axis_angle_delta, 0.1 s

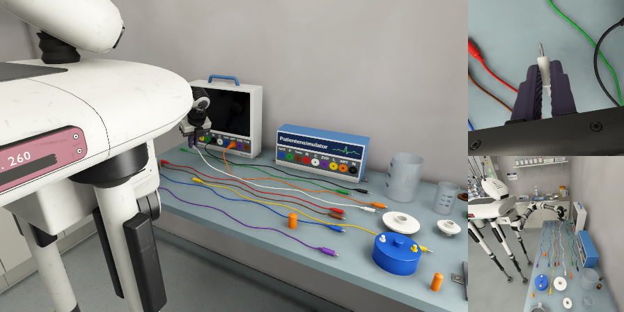R 760 250 78, 19 37 -91, 88 -48 -1, 10. Base. Camera -103 -472 535, 77 47 -42, 51 -86 -2

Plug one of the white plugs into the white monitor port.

position: 1.2 -0.6 0.5; rotation: 0.00 0.00 -1.00 9.0; gripper: 0.0
base: 0.0 0.0 0.0
